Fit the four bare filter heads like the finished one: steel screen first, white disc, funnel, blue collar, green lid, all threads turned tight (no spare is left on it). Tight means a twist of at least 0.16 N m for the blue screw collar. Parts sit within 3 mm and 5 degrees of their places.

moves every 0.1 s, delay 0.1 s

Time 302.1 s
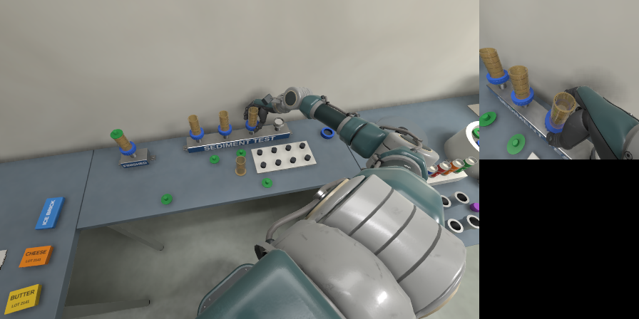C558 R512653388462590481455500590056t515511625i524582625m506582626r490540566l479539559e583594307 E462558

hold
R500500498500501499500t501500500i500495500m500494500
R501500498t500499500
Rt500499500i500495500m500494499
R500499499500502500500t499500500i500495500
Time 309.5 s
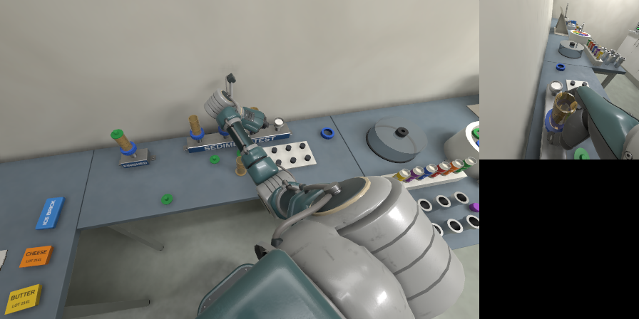C558 R513653388507591541599500485047t515512624i524574625m506576626r490543556l478541551e524625300 E462558

R502499499501476500500t499499500i500501500m500501500
R504499499501460500500t499498500i500502500m500502500e554507481
R504499500501448500500t499497500i500502500m500503500e572501479
R504499500501443500500t499496500i500503500m500504500e579491482
R502499501501442500500t500497500i500503500e579479489
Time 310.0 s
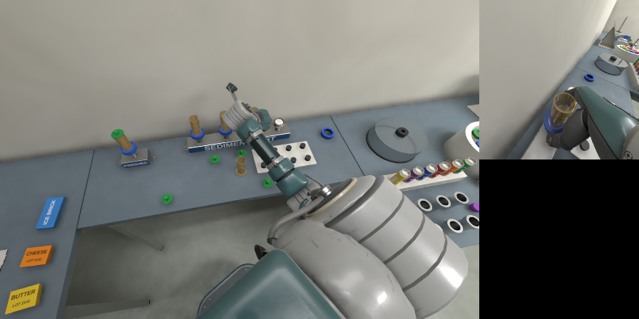C558 R514654388478591535584500554055t514508624i524577626m506580626r490542556l478541551e552626291 E462558

R501498502501441501500t500499500i500505500m500502500r500499502l500499501
R499498502500442501500t501503500r500500504l500499503
R499497502501451501500t501504500r500499503l500499503e554448520
R499497502501460501500r500499506l501499506
R499498502501465501500t500502500l500500504
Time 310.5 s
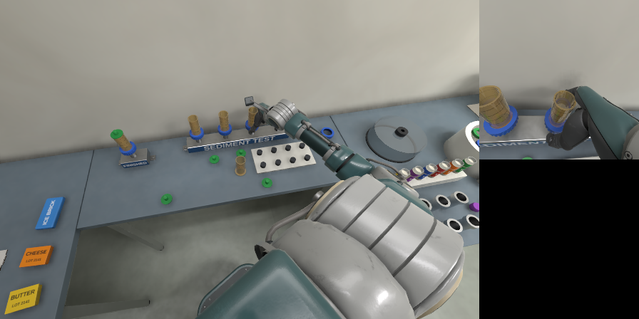C558 R512654388459591502506501600056t515510624i524582626m506581626r490541561l478540555e582604297 E462558

R499498502500467501500r500500504l500500503e514459528
R500498503500469501500t500501500r500500502l500500502
R500497503501474501500r500500502
R500497502501483501500
R499498499501491500500
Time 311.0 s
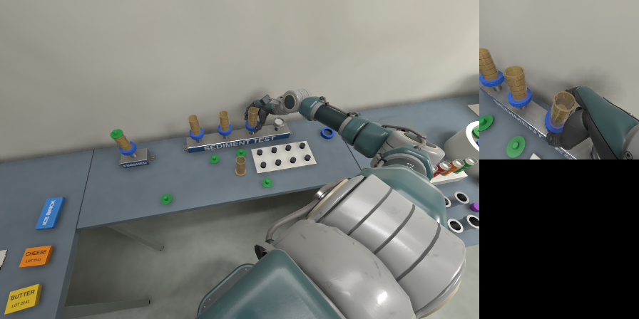C558 R512654388462591482459501591056t515511624i524582626m506582626r490540566l478540559e584592307 E462558

R499498499501496500500l501499501
hold
hold
R500499498500501500500i500497500m500497500
Ri500495500m500494500
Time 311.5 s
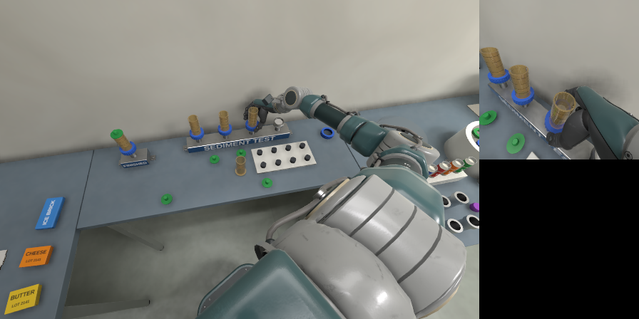C558 R512654388462591481456500590055t515511624i524581626m506581626r490540566l479539560e584593307 E462558

R500499498500501500500i500495500
R500500499500502500500i500495500m500494500
R501500498500511499500i500494500m500499500
R502500497499520499500i500494500m500500499
R501499495499526500500t500503500i499499500m500497499e505511484
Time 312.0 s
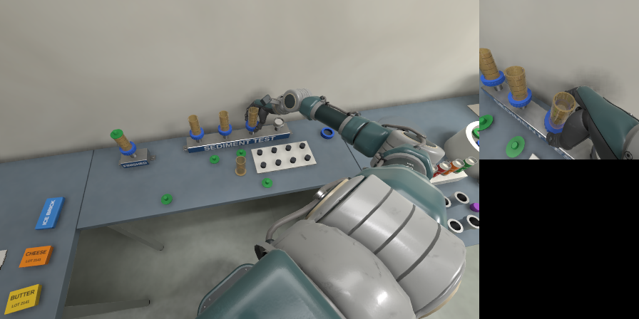C558 R512654388460591487470501595050t515511624i524575626m506577626r490540566l479539560e586591306 E462558

R501499495500528501500t501510499i499495499m500493498r500500498l500501498e496531476
R502499496500530500500t501516498i499492498m500489497r500500497l500500497
R502500496500533499500t501517498i499490498m500488497
R502499496500541499500r500500497l501500497
R502499495500548500500i498490498r500500497
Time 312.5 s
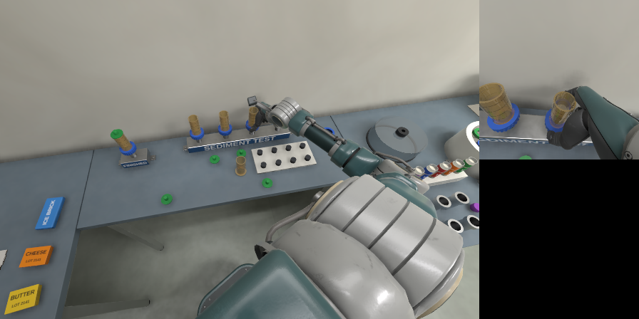C558 R512654388459591511527500596047t516514624i525574626m507576626r490540563l479539556e578610293 E462558

R501499495500554500500l501501498
R500499495499558500500t499516498r500500497l500500498e426536500
R499499496499560500500e421523512
R498499496499559499500i499492498r499501497l500500498e419511520
R497499497499551499500t498519497i499493499m500492498l500501498e430501522
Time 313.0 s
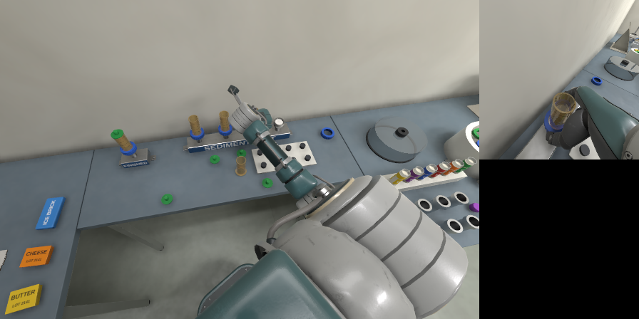C558 R514654388488590541596500528047t516512625i524572625m506574625r490540558l479539553e542627294 E462558

R497499498499540499500
R498499498499526500500
R499499498500515500500t501518498r500501499l500501499
R499499498500507500500
hold
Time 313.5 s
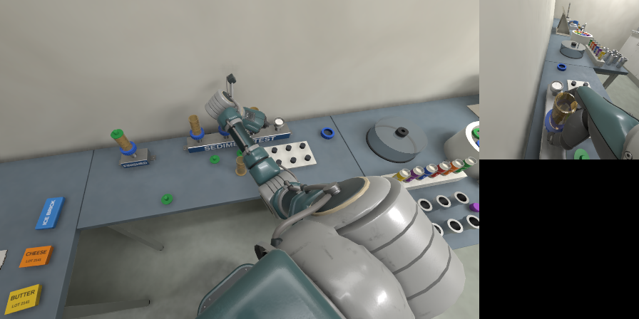C558 R514654388507591542599500483047t514513624i524573626m507575626r490542557l478541551e525625301 E462558

Rr500501499
hold
Rt500515498i499494499m499492498
Rt500506499i500497499m500496499
R500499499500498500500t500499500i500501500m501500500r500499500
R501499499500490500500t500499500i500501500m500501500
R502499499501479500500t500498500i500502500m500502500
R503499499501464500500t500498500i500502500m500502500e548507482
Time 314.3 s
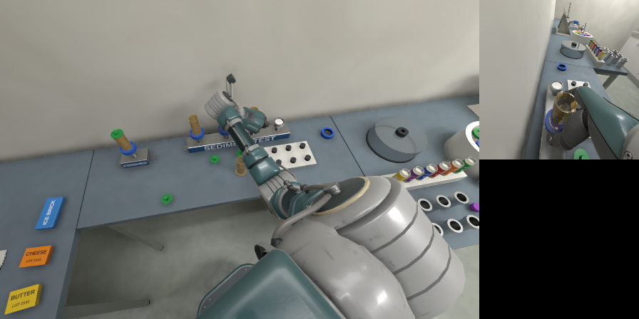C558 R514654388503591542600500493050t515511624i524575626m507577626r490542556l478541551e530626298 E462558

R504499499501452500500t500496500i500504500m500504500
R504499500501445500500t500498500i500504500m500504500r500500501l500500501e577493481
R502499500501442500500t500499500e579481488
R501498501501442500500t500502500i500504500m500502500r500499502l500500503
R500498502500442501500t500503500i499503500r500499505l500499503
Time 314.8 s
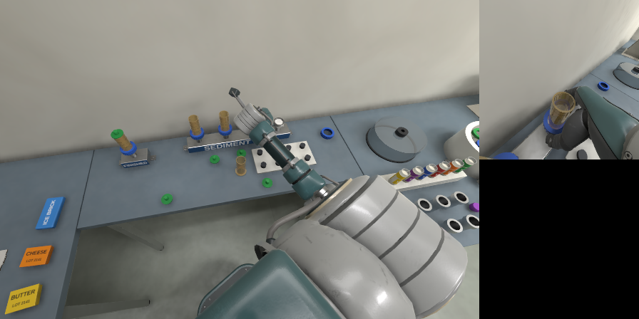C558 R513654388469591528567500574058t515508624i524579625m507581626r490541557l478541552e566621291 E462558

R499498502501450501500t500503500l501497504e557451517
R499497502501461501500l501498504
R499498501501475501500r500500502
R500497501501485501500t500501500r500500502
Rr500500502l500500502
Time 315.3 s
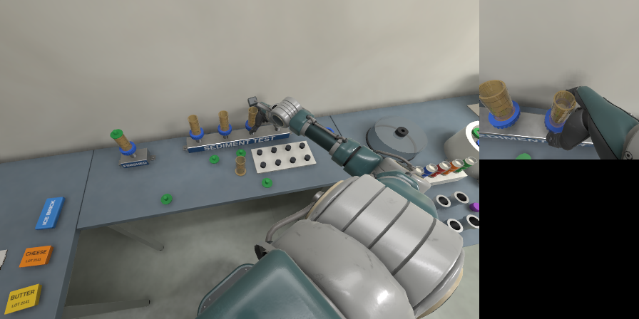C558 R512654388458591501503500600056t515511624i523582625m507582626r490540563l479539557e584601298 E462558

R501499500500498500500r500500502
R501500499r500500502
Rr500500502
Rt500502500i500498500m500498500
Rt500505500i500495500m500495500
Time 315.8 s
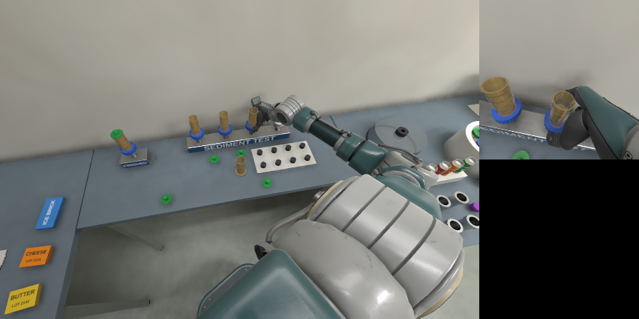C558 R512654388458591499499500600055t515512624i523582625m507582626r490540566l478539559e584600299 E462558

R500498499500501500500t500505500m500495500
Rt500499500i500495500m500494500
R500499499500501500500t500499500i500495500m500494500
R500499498500507500500t500501500i500499500m500499500
R500499497500516500500t501509500i500499500m500498499r500500499
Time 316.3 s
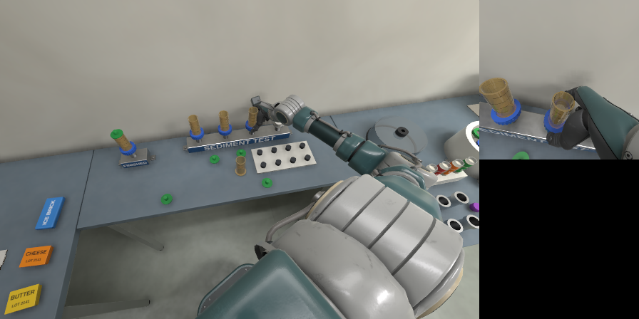C558 R513654388458591501503500600050t515511624i524576626m507576626r490540566l478539559e584602298 E462558

R500500495500529500500t501516498i500496499m499495498r500500497l501501498
R500500496500541500500t502519497i499492498m499491497
R500499496500548500500t501517497r500500497l501501497
R500499497500550500500t501518497i499490498m500489497r500500497e439536496
R499499497500543500500i499491499r500500497l500500498
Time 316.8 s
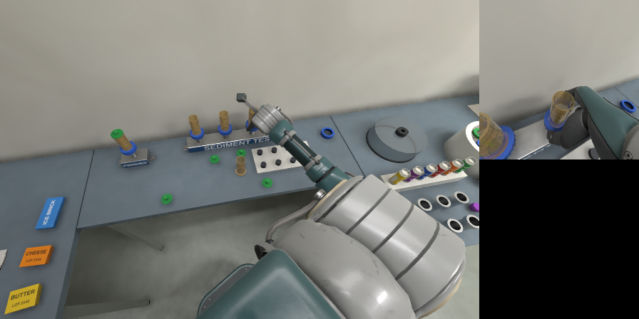C558 R513654388468590529568501573046t515514624i524575625m506576625r490540562l479540556e562623290 E462558

R499498497500534499500t501519497m500490498r500500497l500500498
R500498498499523499500
R500498499499513499500r500501497l500501498
R501499499500506500500
hold
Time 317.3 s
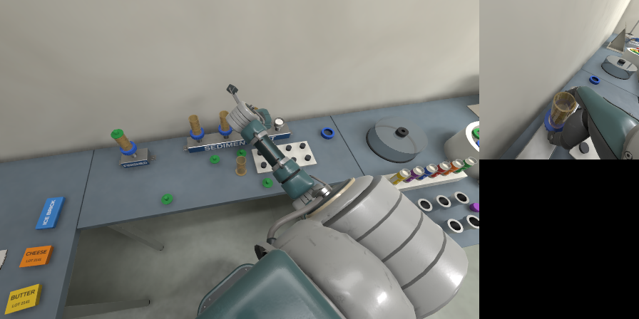C558 R513654388482591538590500543046t514514624i524575625m507576626r490541558l479541553e547627292 E462558

Rt503519497r499501498l500501498
hold
hold
R500499499500505500500
R500499499500513500500
R499499498500524500500e470499512
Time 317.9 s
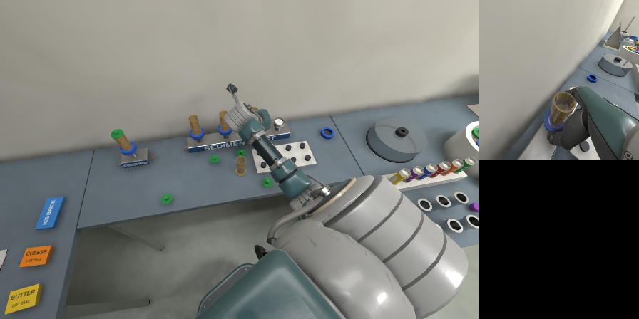C558 R513654388485591540594501535046t514513624i524574625m507575626r490542556l478542551e543628293 E462558

R499499498499533499500
R498499499499532499500t505520498r500501500
R499499499500526500500
R499499498500518500500t510520498
R500499498500511500500
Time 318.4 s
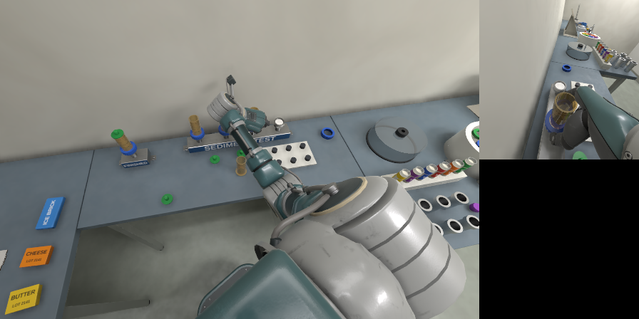C558 R513653388504591542599500489046t509514624i524574625m507576626r490543556l478542551e526625300 E462558

R500500498500506499500t513520498
hold
Rt514520497
hold
R501499499500502500500t512517498i498493499m498490497
Rt505507500i499497500m499496499
R501499499500500500500t499500500i500501500m500501500
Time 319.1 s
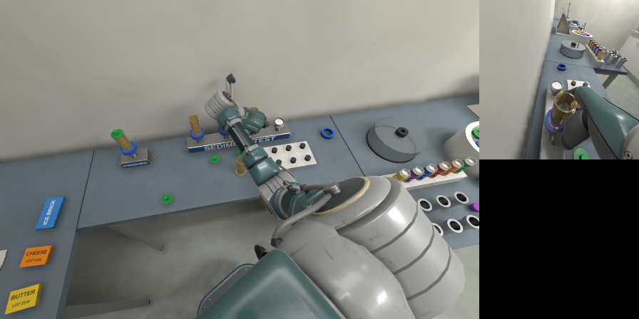C558 R513654388506591542599500485047t510513624i524574626m507577626r490543556l478542551e525625301 E462558

R501499499500491500500t500499500
R502500499501479500500t500499500i500502500m501502500
R503500499501463500500t500499500i500502500m500503500e549507483
R504499499501450500500t500497500i500504500m500505500
R503498499501451500500t499497500i500504500e568494483
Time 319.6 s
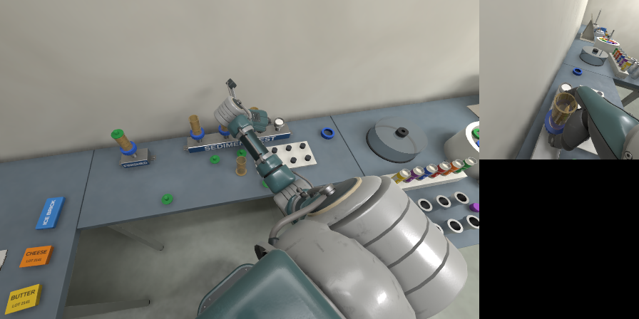C558 R514654388486591540594500533055t510509624i525578626m508581626r490543556l478542551e544627293 E462558

R501498499501460500500m500502500
R498498500501472500500
R498499500501483500500t500501500
R499499499500492500500t503503500i500502500r500499504l500500503
Rt504504500m499500499l500499504
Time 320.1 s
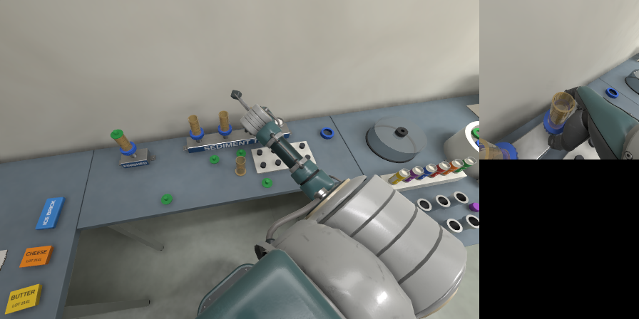C558 R513654388470591530570500571058t510508624i525581626m508582626r490542557l478542552e560624290 E462558

Rt504503500i499501500r500498507l501498506
hold
Rt502502500i499498500m500498500r500499505l501499504
Rt502501500i500495500m500495500
R500499499500501500500
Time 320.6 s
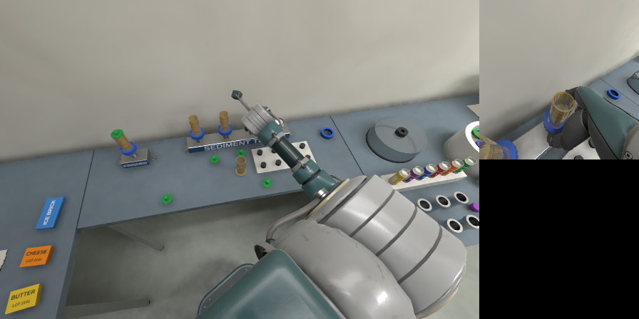C558 R513654388470591529570500571054t514511624i523580626m507580625r490540565l479539559e560623290 E462558

Ri500495500m500495500
R500499499501501500500i500494500m500495500
R500499498501509500500i500494500m500495500
R499499497500520501500i500499500m500499500
R497500498499536501500t501509500i500498499m500499499e452511511
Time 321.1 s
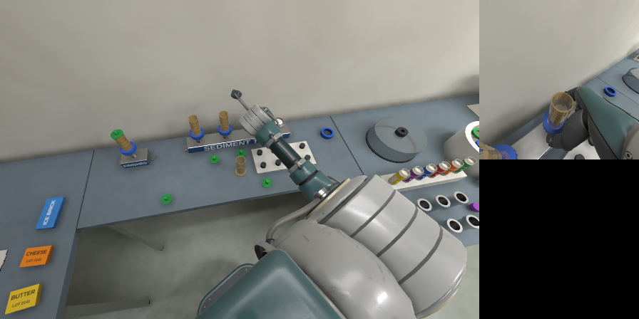C558 R513654388474590534580500561050t514509624i524574626m507575626r490540566l479539559e555626290 E462558

R496500498499550500500t501516499i499494498m499495498r500500497l500500498
R496499498499551499500t502520498i499491498m499492498
R497499498499542499500t505519498r500500497l501500497
R499500499500529499500t511517499m500491498r500500497
R500500497500518500500m499489497l501501498
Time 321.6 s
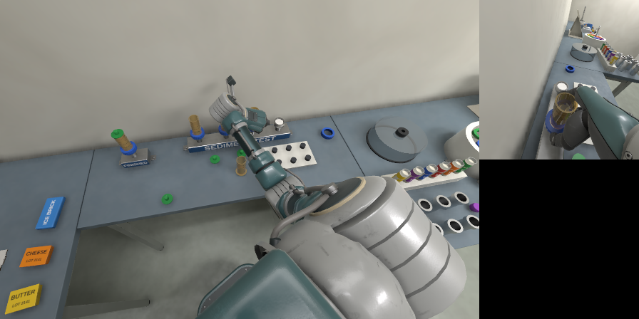C558 R514653388504591542600500491045t509514624i525572625m507576626r490540562l479539556e527626299 E462558

R500499496500509500500t511516499r500500497l500500498
hold
Rt513517498r500501497l500500498
hold
Rt512515499i498494499m499491497l500500498
Rt504506500i499497500m500496499r500499500l501500500
R500500497500503500500t499500500i500500499m500501500r500499501l500500501
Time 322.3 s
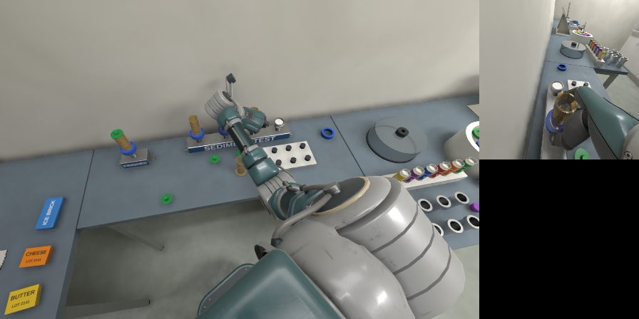C558 R513653388506590542599500485047t510513624i525573626m507577626r490541558l479540553e524625300 E462558

Rt499499500i500501500
R500499498t500498500i500502500m500502500r500500501
Rt500498500i499502500m500502500
Rt501496500i500504500m500505500
R500497496t503494500i499510500m499507500r500500503l500500502e504499502
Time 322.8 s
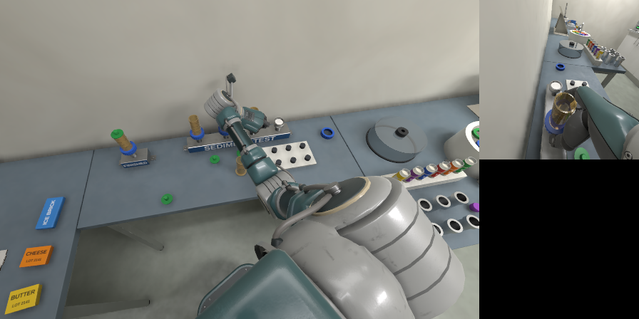C558 R513653388507590542598500483054t509510624i525577625m507580626r490540559l478540554e523625300 E462558

R499493491t504497500m499506499r500500504e504501499
R498487482t504500501i499506500r500500504e498505490
R496481474r500501503l500500502e493508484
R495481470497495499500t502502500r500500502e497509482
R494485471494490498500r500500502e498509481
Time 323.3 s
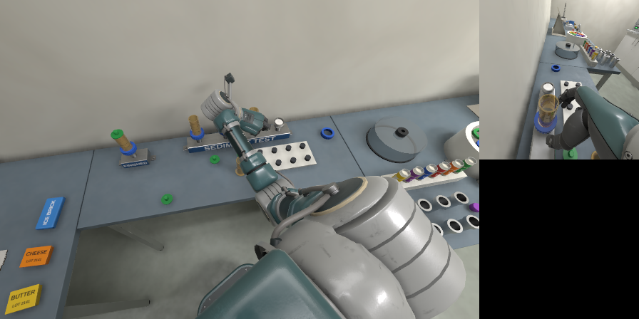C558 R512647379506591541599500485063t514508625i524585626m506586625r490540565l478540557e523628295 E462558

R494491474493486498500m500499500l500500502e498509480
R493495477492484498500l501499502e500508481
R493497479492483497500l501499502e502506484
R493498480492483497500e504505486
R493499480492484498500e505505487
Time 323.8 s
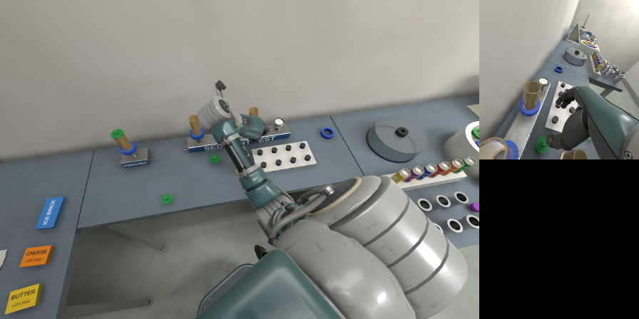C558 R508644367500596528599495514062t515508624i524586626m506585625r490540566l479539559e524632285 E462558

R493499481492484498500e505504488
R493500482492484497500e505503489
R493500483492484497500e506503490
R493501482492484498500e507503490
R492502482492483498500e507503490
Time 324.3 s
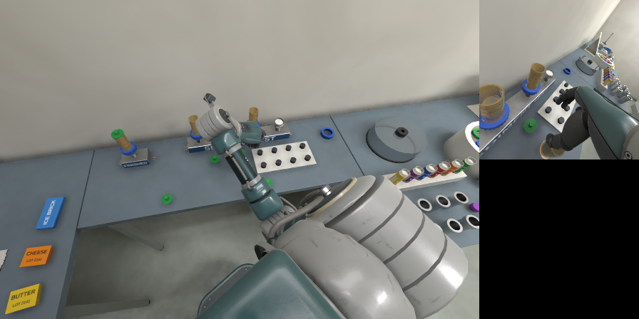C558 R504645357498599513590496543062t515508624i524586626m506585625r490540566l479539559e526634279 E462558

R493504481492483498500
R492505481492484498500
R493507484494488498500
R494509487496492499500
R497507492498495500500
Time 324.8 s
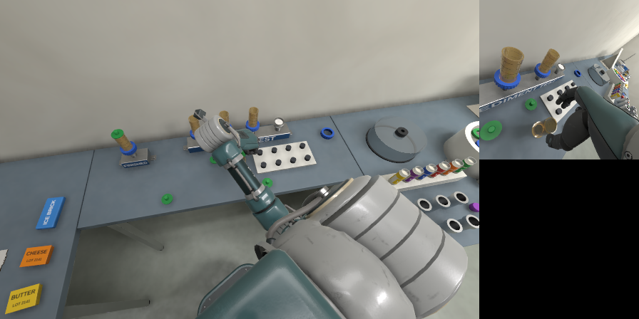C558 R500648349500600501577500564062t515508624i524586626m506585625r490540566l479539559e530635275 E462558

R499503496
R500500498500500500500
hold
hold
R500507500t500502500i499499500m500498500
R501514500t500506500i499495500m500495500
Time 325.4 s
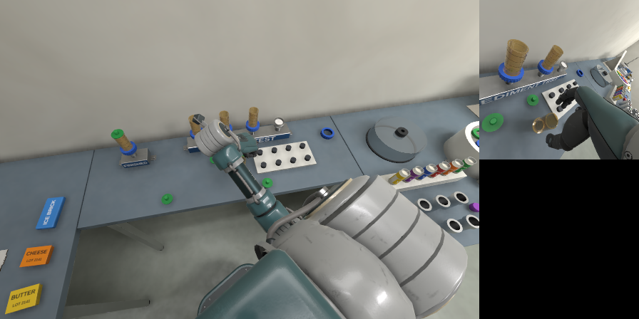C558 R500649348500600500576500565062t515509624i524586626m506585625r490540566l479539559e531635274 E462558

R501517500
R500516499t500505500i500496500m500495500
R500512499t500504500i500495500m500495500
R500508499t500504500i500495500m500495500
R500504499t500504500i500495500m500495500
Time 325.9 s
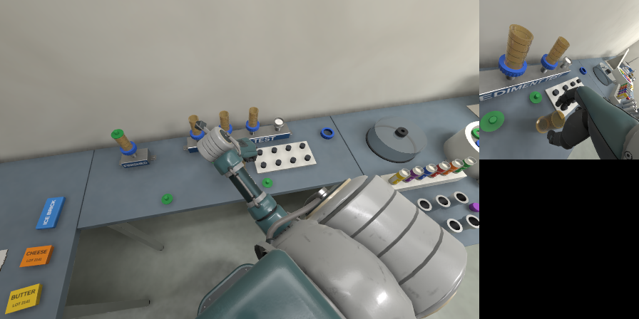C558 R500657348500600500576500565047t515516624i523578626m506578625r490540566l479539559e532636271 E462558

Rt500504500i500495500m500495500
Rt500504500i500494500m500495500
Rt500504500i500494500m500495500
Rt500504500i500494500m500495500
Rt500504500i500494500m500495500
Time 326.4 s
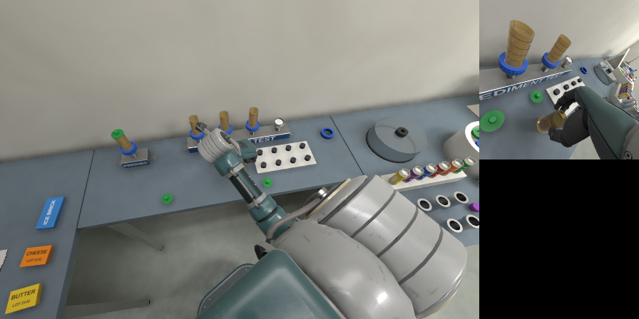C558 R500658348500600500576500565033t515521624i523570626m506570625r490540566l479539559e532636270 E462558

Rt500499500i500494500m500501500
R500498499i500494500m500501500
R500493499t501507499i500497499m500497499
R501486500t501515497i500497498m500493498r500500497l500500498
R506476505500498500500t501512498i500499499m500495499l501500497
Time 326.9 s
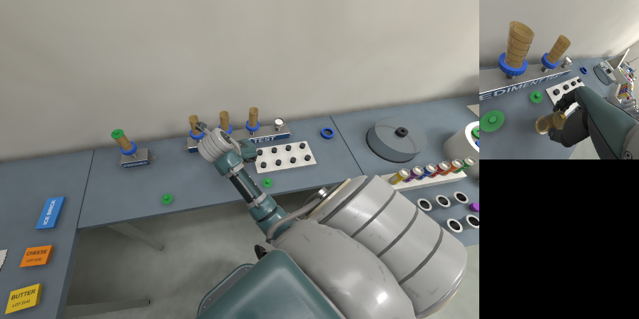C558 R500656348500600500576500565030t515521624i524565626m506568625r490540566l479539559e531635271 E462558

R512467512500494500500i499496499r500500497
R521464523500489500500t501510498i499495498m500495498r500500497l501501497e517493527
R528468531501485500500t501512498i499493498m500493498e526491530
R532472537501483500500r500500497l500500498e530489528
R534475538501482500500t501513497r499500497l500500498e530487526
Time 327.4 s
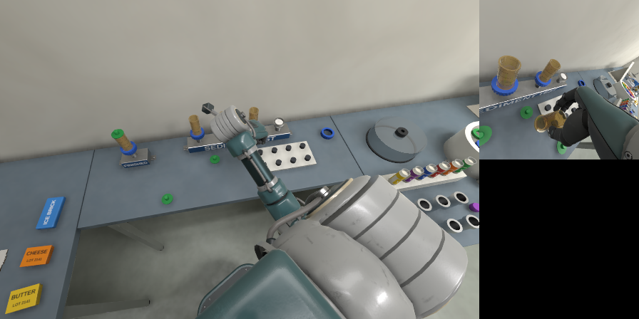C558 R510640359500600500564500577029t515523624i524565625m506568625r491540561l479540555e541632284 E462558

R534478538501482500500l500500498e530485523
R535480538501482500500t501515496i499493498m500493497r500501498l500501498
R535482540501482500500t501517496i499492498m500492497r500501498
R536485540501482500500l500501499
R534488538501483500500r500501499l500501499
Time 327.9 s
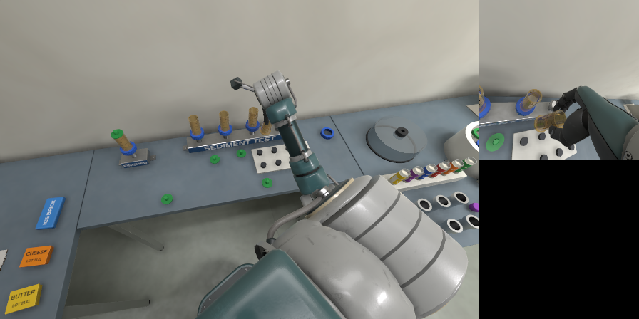C558 R529630381500600500535500594028t515523624i524565625m507568625r490541557l479540552e555623295 E462558

R531491534501485500500i498492498
R523497526501490500500
R516502517501495500500r499501499
R507502507
R502500501
